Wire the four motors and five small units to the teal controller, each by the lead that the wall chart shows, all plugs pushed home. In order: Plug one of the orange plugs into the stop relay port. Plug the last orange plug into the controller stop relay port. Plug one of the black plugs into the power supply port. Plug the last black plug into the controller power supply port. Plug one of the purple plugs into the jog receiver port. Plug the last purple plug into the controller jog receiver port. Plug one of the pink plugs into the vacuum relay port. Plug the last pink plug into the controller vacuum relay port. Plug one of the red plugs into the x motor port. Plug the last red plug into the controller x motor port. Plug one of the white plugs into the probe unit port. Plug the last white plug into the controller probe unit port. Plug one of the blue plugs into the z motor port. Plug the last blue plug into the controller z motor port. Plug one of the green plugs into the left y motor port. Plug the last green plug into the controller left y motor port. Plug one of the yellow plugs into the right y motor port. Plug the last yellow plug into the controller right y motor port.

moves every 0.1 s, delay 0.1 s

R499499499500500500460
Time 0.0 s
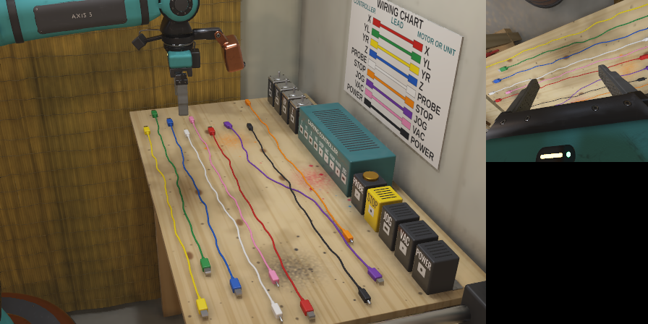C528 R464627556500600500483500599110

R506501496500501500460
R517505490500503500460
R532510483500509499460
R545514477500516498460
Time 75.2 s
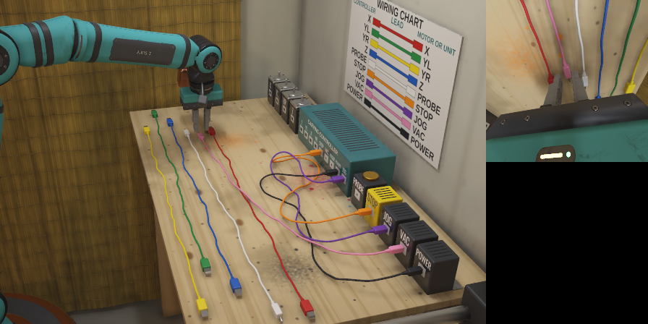C528 R469678628495599514405500468019

R498516501
R499511501
hold
R499500500500500500481
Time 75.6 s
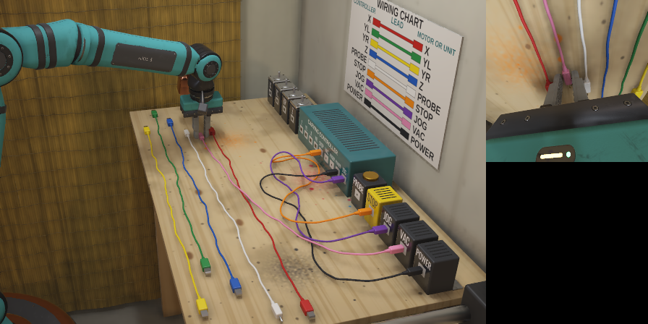C528 R469683629495599514405500468019

R499499499
hold
hold
hold
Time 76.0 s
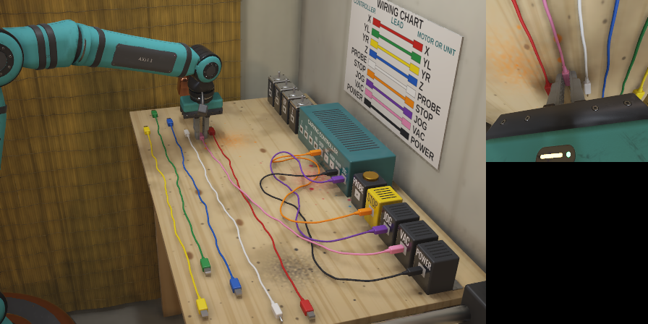C528 R469683629495599514405500468012

hold
R500486497500502500500
R503473494500506500500
R512461486500515500500
R523459477500523500500
R537467467500530500500
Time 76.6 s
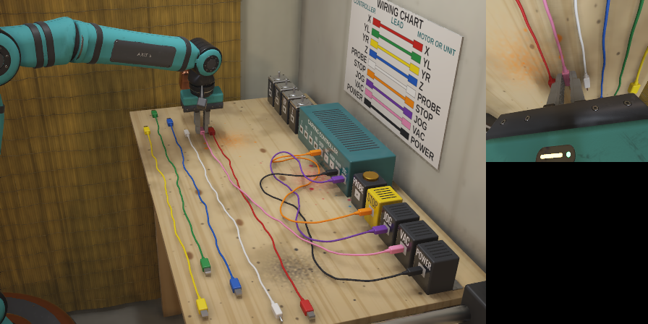C528 R470677627496599514403500474012

R548476461500534499500
R555486457500536499500
R558492455500537499500
R558495455500537499500
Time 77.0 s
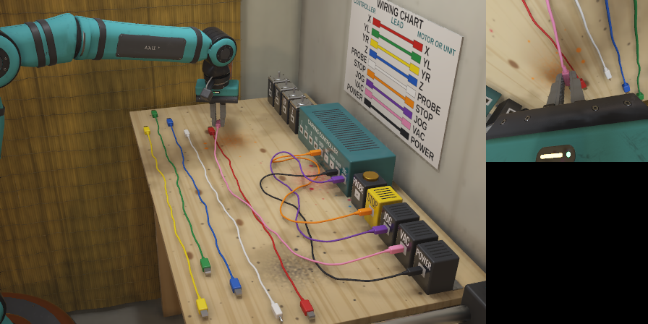C528 R485668616501599515401499511012

R558496455500536499500
R558496455499536499500
R559496455499536500500
R559496455499537500500
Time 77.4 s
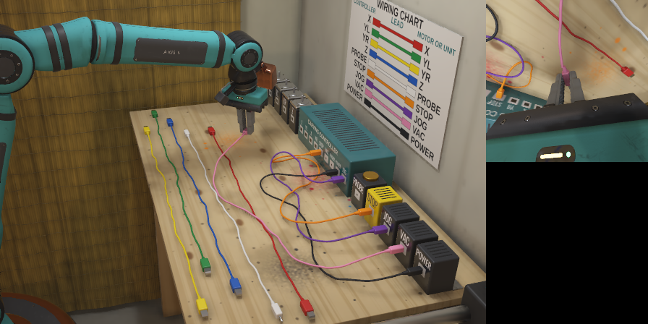C528 R505666601507599513414499552012

R559497455499536499500
R558500458499535499500
R556504461499534499500
R550511469500530499500
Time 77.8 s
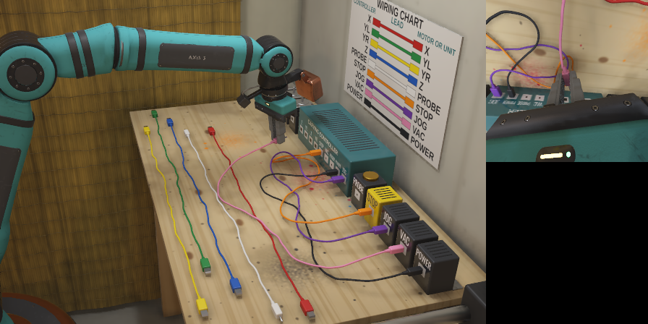C528 R525666586511599509443499582012

R543518478500525499500
R531522488500515499500
R521522497
R511515500
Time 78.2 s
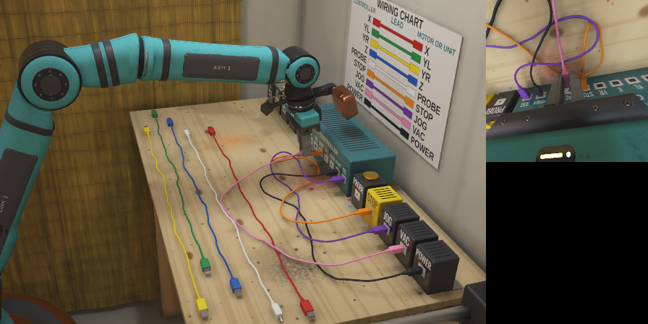C528 R540671577514599505472499596012

R504507501
hold
hold
hold
hold
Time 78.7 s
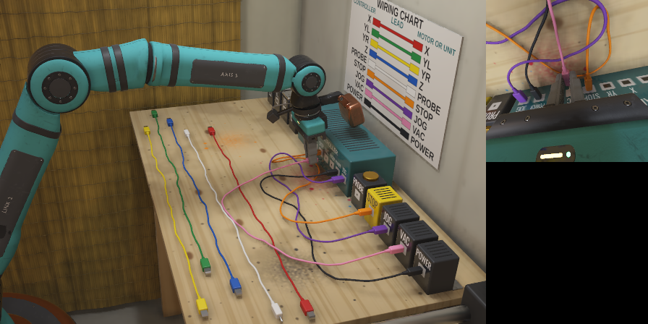C528 R543675578514599504473500596012

hold
R499499500500501500500
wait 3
R502498500
R505498501
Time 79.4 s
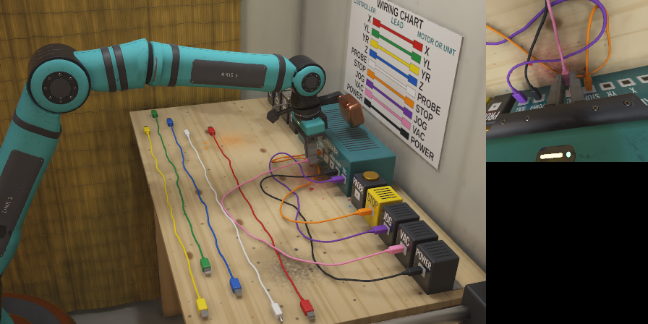C528 R543675578514599504474500596012

R508499502
R509499503
R510499503
R511499503
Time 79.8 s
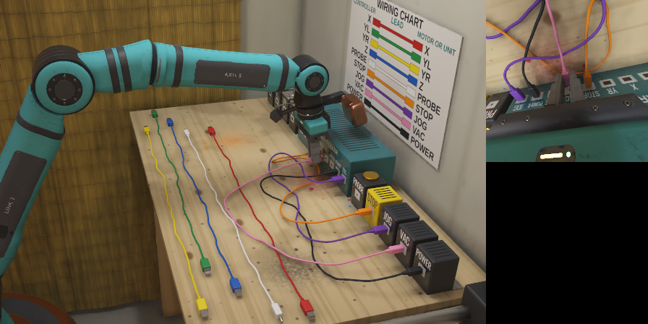C528 R546675579514599504474500596012

R511498503
R510499503
R508499502
hold
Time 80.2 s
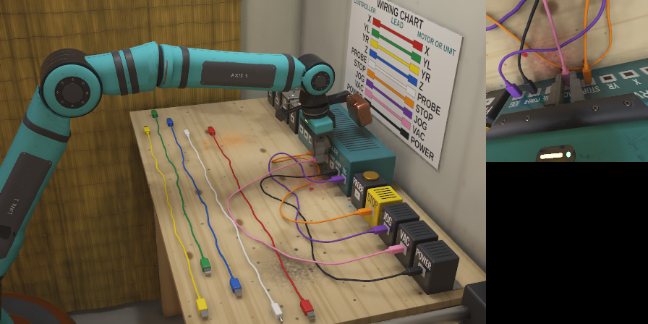C528 R548675579513599504474500596012

R500499500
R498499499
R497499499
hold
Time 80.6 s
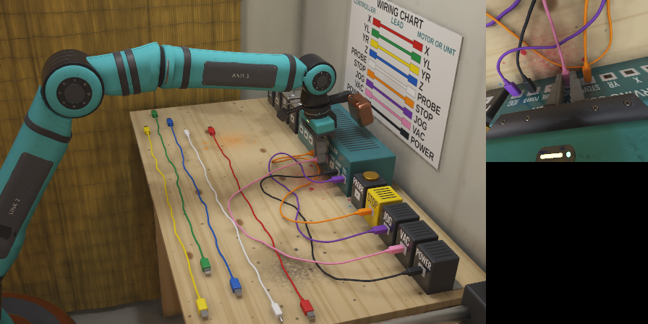C528 R549675580514599504474500596012

hold
R498498499500500500510
R498498499500500500507
hold
